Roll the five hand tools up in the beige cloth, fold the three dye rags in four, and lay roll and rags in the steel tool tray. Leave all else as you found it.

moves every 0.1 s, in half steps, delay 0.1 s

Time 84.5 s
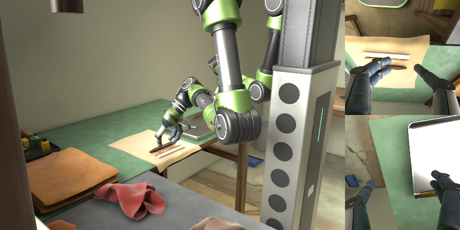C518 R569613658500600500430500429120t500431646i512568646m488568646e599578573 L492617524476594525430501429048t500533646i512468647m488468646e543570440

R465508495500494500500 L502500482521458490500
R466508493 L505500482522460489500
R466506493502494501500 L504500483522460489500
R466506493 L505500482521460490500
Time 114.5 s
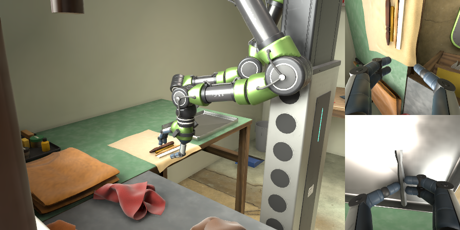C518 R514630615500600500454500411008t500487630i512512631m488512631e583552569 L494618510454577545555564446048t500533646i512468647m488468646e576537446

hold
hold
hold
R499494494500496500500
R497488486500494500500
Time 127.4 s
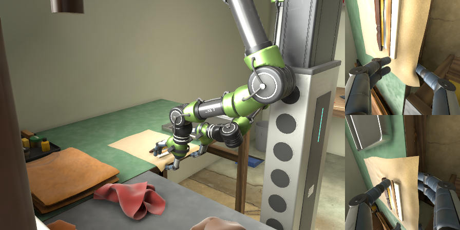C518 R516633549449571549551571451050t500466645i512533647m488533646e607556558 L488633518449571549550571450049t500534646i512467647m488467646e566543448

R502484501 L502484501
R500486500 L502486501
R500488500 L500488500
hold
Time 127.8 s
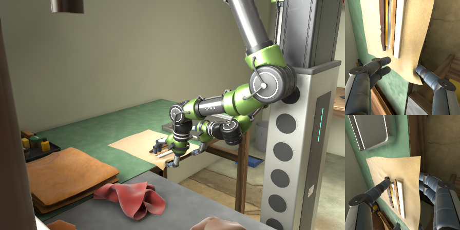C518 R517630549449571549551571451050t500466645i512533647m488533646e609556559 L488631518449571549550571450049t500534646i512467647m488467646e567543448

hold
hold
hold
R501500498t500505500i500495500m500495500 L503500499t500495500i500505500m500505500
R504500498 L504500498
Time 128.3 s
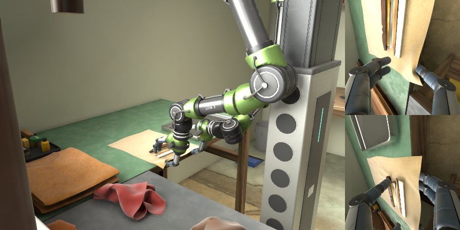C518 R517629549449571549551571451049t500466645i512533647m488533646e609556560 L488630518449571549550571450049t500534646i512468647m488467646e567543448

R505502496t500505500i500495500 L505502496t500495500i500505500m500505500
R505502496t500505500i500495500m500495500 Lt500495500i500505500m500505500
R505504496t500505500i500495500m500495500 L504502498t500495500i500505500m500505500
R505504496t500505500i500495500 L504502498t500495500i500505500m500505500
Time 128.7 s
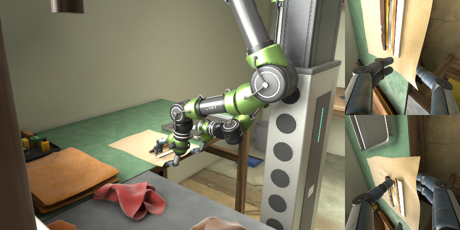C518 R517630548449571549551571451037t500473645i512526647m488527646e609556560 L489630517449571549550571450036t500527646i512474647m488474646e568542447

R505504496t500505500i500495500m500496500 L505502496t500495500i500505500m500505500
R505502496t500505500i500495500m500496500 L503502495t500495500i500505500m500505500
R505502496t500505500i500495500m500496500 L503502495t500495500i500505500m500505500
R503502495t500505500i500495500m500496500 L504504498t500495500i500505500m500505500
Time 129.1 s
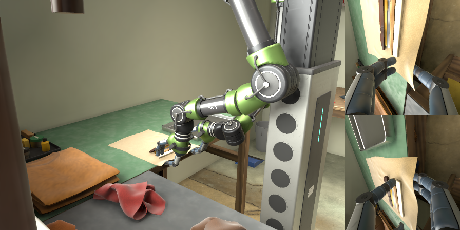C518 R518630547449571549551571451025t500479645i512520647m488522646e609556559 L489631517449571549550571450025t500521646i512480647m488479646e568542447

R503504495t500505500i500495500m500496500 L504504498501500498500t500495500i500505500m500505500
R503504495t500505500i500495500m500496500 L504504498t500495500i500505500m500505500
R505504496t500505500i500495500m500496500 L503502495t500495500i500505500m500505500
R505502496t500505500i500495500m500496500 L505502496t500495500i500505500m500505500
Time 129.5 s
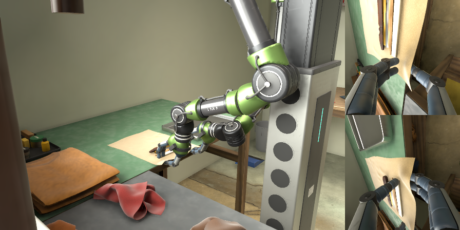C518 R518631547449571549551571451014t500485645i512515647m488518646e608556559 L490631516449571549551571451013t500515646i512485647m488485647e569542448

R505502496t500505500i500494500m500496500 L505502496t500494500i500505500m500505500
R505502496t500505500i500494500m500496500 Lt500494500i500505500m500505500
R505504496t500505500i500494500m500496500 L504502498t500494500i500505500m500505500
Rt500505500i500494500m500496500 L504502498t500494500i500506500m500505500
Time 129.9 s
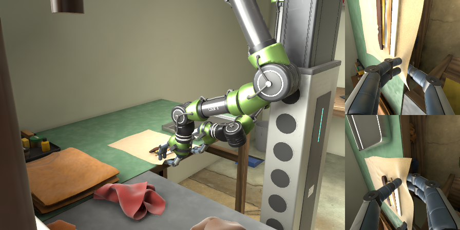C518 R519631546449571549551571451003t500491645i512508647m488513646e608556559 L490632515450571550551571451001t500509646i512491647m488491647e569542447

Rt500505500i500494500m500496500 Lt500500499i500506500m500505500
Rt500505500i500494499m500495500 Li500506500m500505500
Rt500505500i500498499m500495500 Lt500501499i500506499m500506500
Rt500505499m500495500 Lt500495499i500504498m500502499
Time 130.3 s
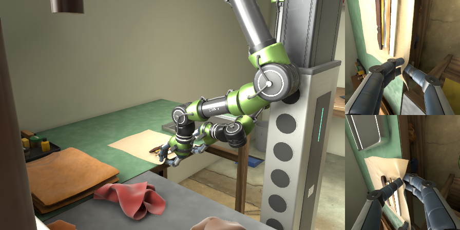C518 R520632546449571549550571451000t500494647i512505648m488509647e608556559 L491632515449571550551571451000t500509646i512496648m488496647e569541447

Rt500502499m500494500 Lt500488495i500508495m500506496
Rm500493499 L501500498t500481491i500512493m500510493
R501500498m500492499 Lt500481490i500515492m500512493
Rt500510496i500493497m500494497
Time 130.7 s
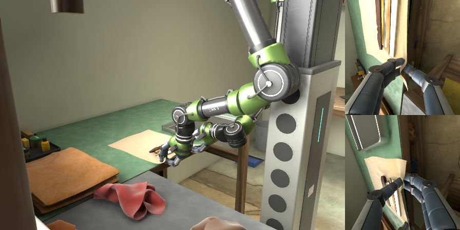C518 R519632546449571549551571451000t500494647i512506648m488507648e608556559 L491632515450571550551571451000t500506645i512496647m488497646e569541447

L500500500
Ri500493497m500494496
R502500501t500510495i500492497
Rt500511495m500491496
Ri500491496
Rt500512494m500490496
Rt500513494i500490496
Rt500514493i500489495m500489495
Rm500488495
Rt500515492i500488494
Rt500516492m500487494
Rt500517491i500487494m500486494
Ri500486494
Rt500518490i500486493m500485493
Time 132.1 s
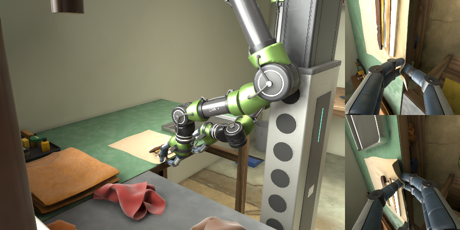C518 R520632546449571549551571451000t500496646i512505647m488507648e608556559 L491632515450571550551571451000t500506645i512496647m488497646e570541447

Rt500519490i500485493
hold
Rm500484493
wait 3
R499498502501502498500 L500498500498500499500
R499494502499502497500 L499494502
R497488505496500495500 L497488505497500498500
R495482507495500494500t500518490i500486493m500485493 L494482508497500498500
R494478508493500493500t500517491i500487494m500486494 L490478510495500497500
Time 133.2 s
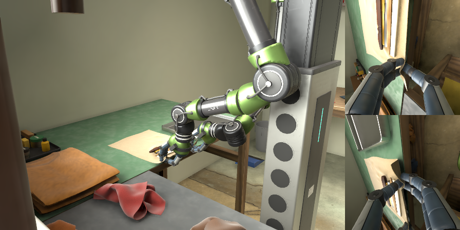C518 R519631546450572549552569450000t500496646i512505647m488507648e608556559 L490631515450572549552570450000t500506645i512496647m488497646e569542447

R492476509493500493500t500518490i500486493m500486493 L490476510495500497500
R492478509493500493500t500519490m500485493 L489478512495500497500
R490478510493500493500i500485493 L489478512496500495500
R489478512494500491500 L488478514495500494500
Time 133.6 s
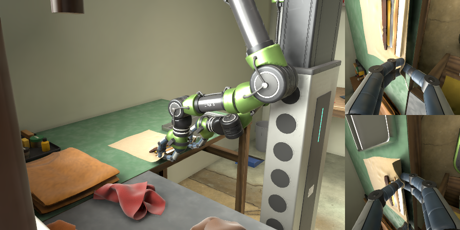C518 R518627547454576546555565447000t500496646i512505647m488507648e611556561 L489627517452574547553567448000t500506645i512496647m488497646e567543447

R488478514492500490500 L489478512495500494500t500483491
R488478514491500492500 L488478514495500494500
R487478513491500492500 L487480513495500494500
R487478513491500492500 L485480514495500494500
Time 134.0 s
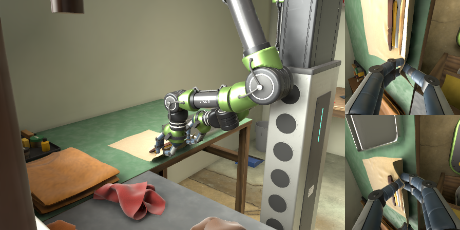C518 R516624549458581542558559444000t500496646i512505647m488507648e613555563 L487624519454577545555564446000t500506645i512496647m488497646e565544449

R485480514491500492500 L485480514493500495500
R485480514491500492500 L485480514493500495500i500514493
R486482517491500492500 L485482514493500495500
R484484516491500492500 L484484516495500494500
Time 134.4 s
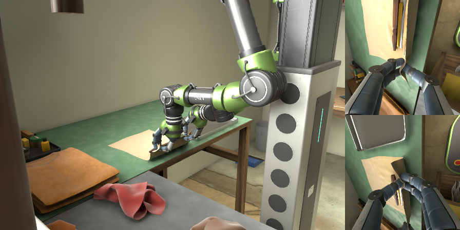C518 R513621551462585538561553441000t500496646i512505647m488507648e615555563 L485621521457580542557560444000t500506645i512496647m488497646e562546452

R484484516491500492500 L484484516495500494500
R484484516491500492500 L484486516495500494500
R483484518491500492500 L483486518495500494500
R483486518493500493500 L484488516
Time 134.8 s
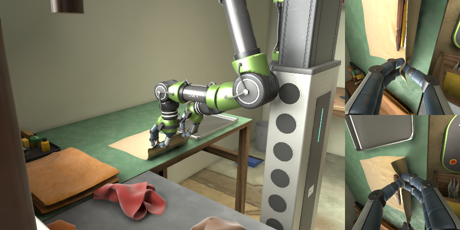C518 R511618554467588533564547439000t500496646i512505647m488507648e615555562 L482618524459583539559556442000t500506645i512496647m488497646e558549455

R484486516493500493500 L484488516496500495500
R488490514495500494500 L488490511
R492492509 L492492509497500498500
L497496505
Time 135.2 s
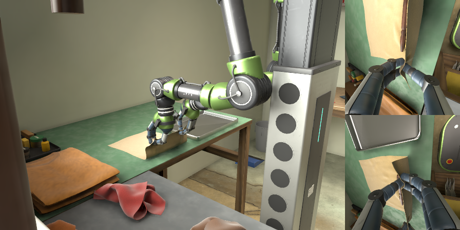C518 R508617557471591529565542437000t500496646i512505647m488507648e614555561 L479617527462584537561554441000t500506645i512496647m488497646e554550458

R499496502498500499500
L500498500
hold
R503500499
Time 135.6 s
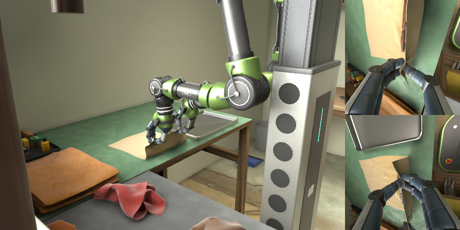C518 R508616557471591529566541436000t500496646i512505647m488507648e614555561 L479616527462585537561553441000t500506645i512496647m488497646e553551459

hold
R502500501 L500498500
R498500503498500499500 L498500503498500499500
R494500505496500495500 L494500505498500496500
R489500512491502492500 L489500512496500495500
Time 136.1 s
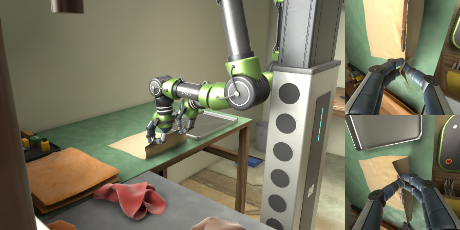C518 R508616557471592528566540436000t500496646i512505647m488507648e614555561 L479616527462585537561553441000t500506645i512496647m488497646e553551459

R485502514489502488500 L485500514496500495500
R483502518487500487500 L483500518496500495500
R482502519487500487500 L482502519495502494500
R482502519486500488500 L482502519495502494500
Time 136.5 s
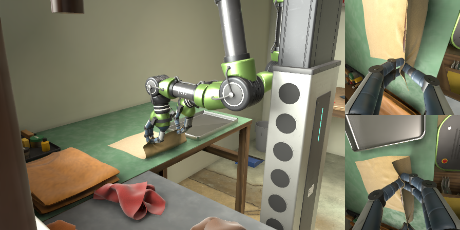C518 R506617559477594524568533434000t500496646i512505647m488507648e611556560 L477617529464587535562550440000t500506645i512496647m488497646e549552463

R482502519486500488500 L482502519495500494500
R483504518486500485500 L481504516495500494500
R481506516486500485500 L484508516495500494500
R483510518487500487500 L484510516495500494500
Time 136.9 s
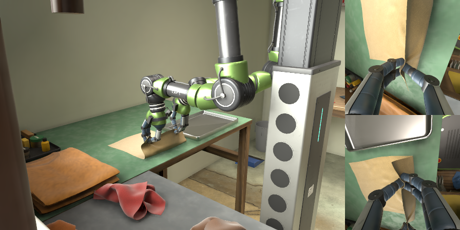C518 R503618562484597516570522432000t500496646i512505647m488507648e607556558 L473617532468589532564546438000t500506645i512496647m488497646e544554467

R483512518487500487500 L484512516493500495500
R484514516487500487500 L485512514493500495500
R485512514487500487500 L485514514495500494500
R487512515487500487500 L487514513495500494500
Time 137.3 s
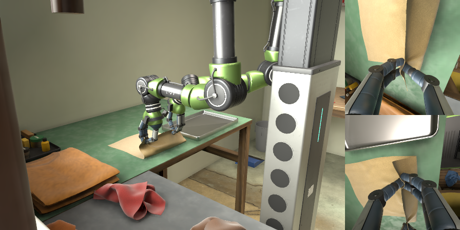C518 R500620565492599508571511431000t500496646i512505647m488507647e602555558 L471619535471591529565541436000t500506645i512496647m488497646e539555472

R488510514488500489500 L488512514
R490508510491500492500 L492508509497500498500
R494504505 L495504507498500499500
hold
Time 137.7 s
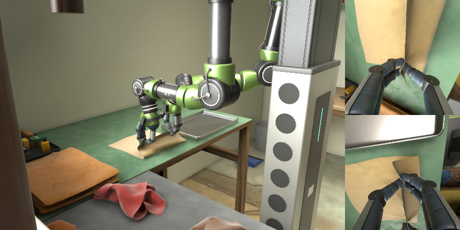C518 R497622567499600501571501430000t500496646i512505647m488507647e596555558 L468622537473592527566538435000t500506645i512496647m488497646e535555475

R502500501
hold
hold
hold
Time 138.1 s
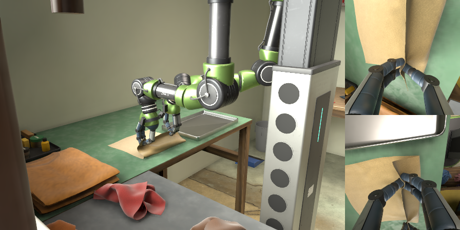C518 R497622567500600501572500430000t500497646i512505647m488507647e595555558 L468622538473593526566537435000t500506645i512496647m488497646e534555476

hold
hold
hold
hold
hold
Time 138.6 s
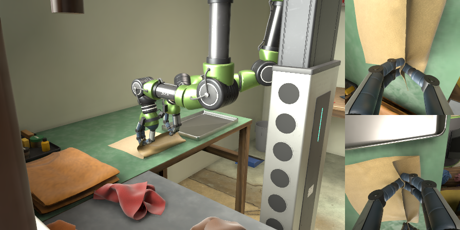C518 R497622567500600501572500430000t500497646i512505647m488507647e595555558 L468622538473593526566537435000t500506645i512496647m488497646e534555476

hold
hold
hold
hold
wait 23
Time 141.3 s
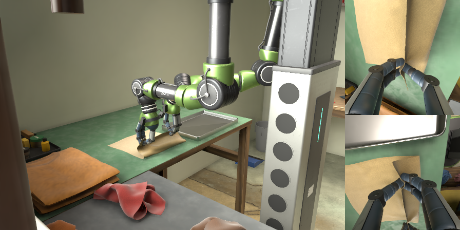C518 R497622567500600501572500430000t500497646i512505647m488507648e595555558 L468622538473593526566537435000t500506645i512496647m488497646e534555476

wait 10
R500500500498500499500 L500500500
R499502502497500498500 L499500502
R498504503495500494500 L498504503498500499500
R495506507491500492500 L495506504
R494508508490500490500 L493508507497500498500
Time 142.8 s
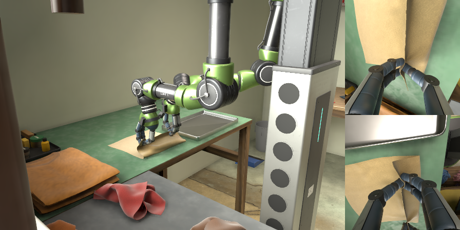C518 R497623568501600499572498430000t500497646i512505647m488507648e594555558 L468622538474593526566537435000t500506645i512496647m488497646e534556476

R492508509488500489500 L493508507
R492510509488500489500 L492508509
R490510510488500489500 L494510508498500499500
R493510510488500489500 L494510508498500499500
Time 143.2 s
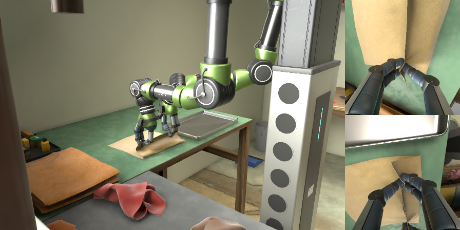C518 R495624569507599493571490431000t500497646i512505647m488507647e589554559 L466624539475593525567536435000t500506645i512496647m488497646e532556478

R493506510490500490500 L494508508
R495506507491500492500 L497506505498500499500
R497504505495500494500 L498504503
L499502502
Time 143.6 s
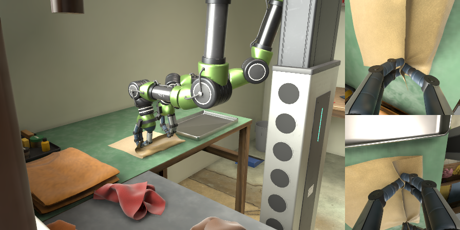C518 R494626570513598486570481432000t500497646i512505647m488507647e584553560 L465626540475594524567534434000t500506645i512496647m488497646e530556480

hold
hold
hold
hold
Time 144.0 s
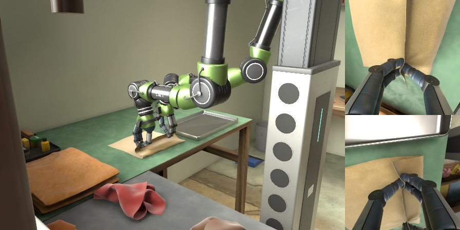C518 R494626571515598485570479432000t500497646i512505647m488507647e583552560 L465626541476594524567534434000t500506645i512496647m488497646e529556481

hold
hold
hold
hold
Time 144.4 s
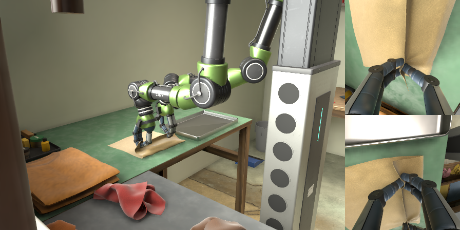C518 R494626571515598485570479432000t500497646i512505647m488507647e583552560 L465626541476594524567534434000t500506645i512496647m488497646e529556481

hold
hold
hold
hold
hold
